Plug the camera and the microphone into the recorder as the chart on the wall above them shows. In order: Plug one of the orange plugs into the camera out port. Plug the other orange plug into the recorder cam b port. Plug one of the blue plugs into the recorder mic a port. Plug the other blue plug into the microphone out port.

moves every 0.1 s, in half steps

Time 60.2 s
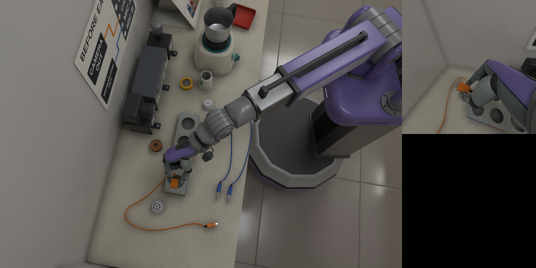C571 R487740295493575435402506517001t515532622i516562622m507533570r492529564l483531557e540704339

hold
hold
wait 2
R503500503
R503500503501500499500
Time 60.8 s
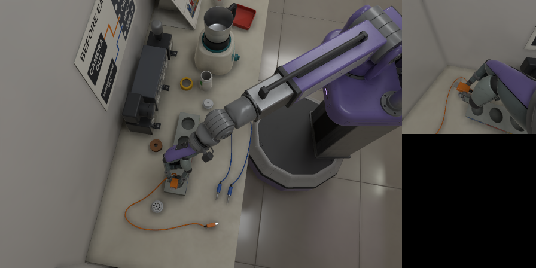C571 R487741295493576435402506517001t515532622i516562622m507533570r492529564l483531557e540704339

hold
hold
R497508523500516500500
R493516541500530497500
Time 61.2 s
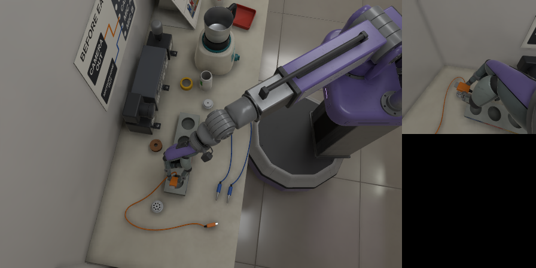C571 R486742297490576436403507524001t515532622i516562622m507533570r492529564l483531557e540704339

R493522552500538494500
R493524552501538493500
R493524552503538494500
R492526554503540494500
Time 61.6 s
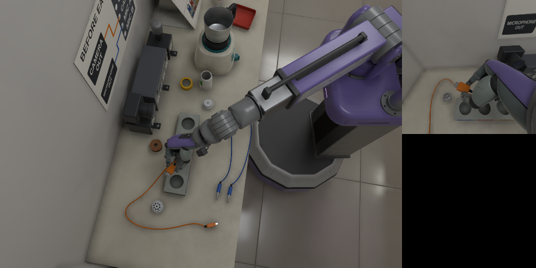C571 R485747307478577440411510545001t516532622i516562622m507533570r492529564l483531557e543707340

R492526554504540493500
R492526554504540493500
R493526552504540493500
R493526552506540494500
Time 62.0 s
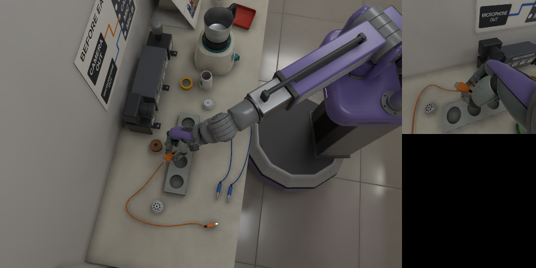C571 R482753319466580451430513570001t516532622i516562622m507533570r492529564l483531557e543710340

R492526551506540494500
R492526551506538494500
R490526552507538493500
R490526552507540493500
